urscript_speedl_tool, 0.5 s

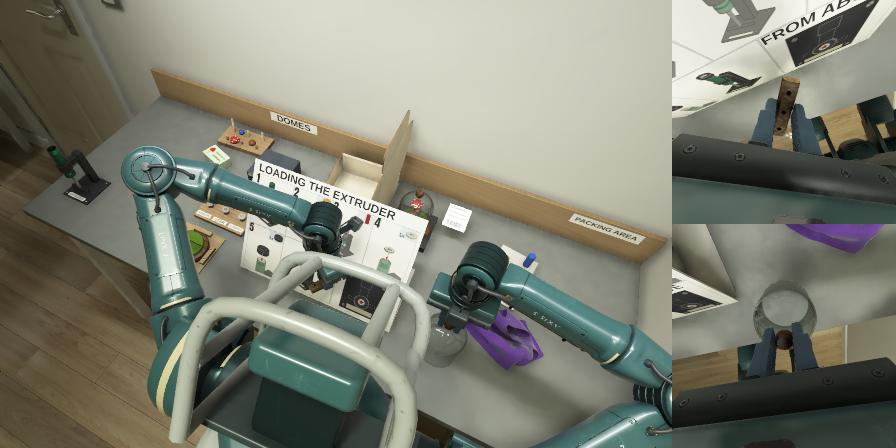R 222 744 317, -1 100 -1, 89 0 -45, 20. L -22 793 439, 0 100 0, 47 0 -88, 19. Base. Camera 939, 0 80 60, 100 0 0

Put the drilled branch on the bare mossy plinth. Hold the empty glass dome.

speedl(in_tool([0.000, 0.000, 0.000, 0.00, 0.00, 0.00]), a=5) # right
rq_move(255) # right
speedl(in_tool([0.000, 0.000, 0.000, 0.00, 0.00, 0.00]), a=5) # left
rq_move(255) # left
set_base([-0.029, 0.059, -0.080])
